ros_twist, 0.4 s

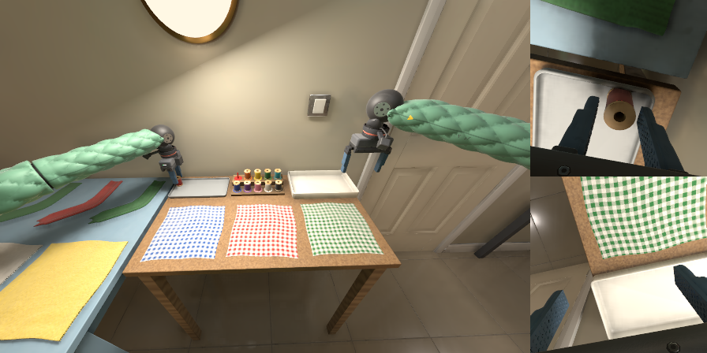R 656 -359 194, 0 0 -100, 0 100 0, 110. L 834 380 44, 0 0 -100, 100 -1 0, 41. Base. Camera 150 -4 532, 81 -3 -58, -4 -100 0

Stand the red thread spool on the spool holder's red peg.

right_twist: {linear: {x: 0.000, y: 0.000, z: 0.000}, angular: {x: 0.00, y: 0.00, z: 0.00}}
right_gripper: {position: 0.110}
left_twist: {linear: {x: 0.000, y: 0.000, z: -0.005}, angular: {x: 0.02, y: 0.00, z: 0.02}}
left_gripper: {position: 0.034}
cmd_vel: {linear: {x: 0.000, y: 0.000}, angular: {z: 0.000}}
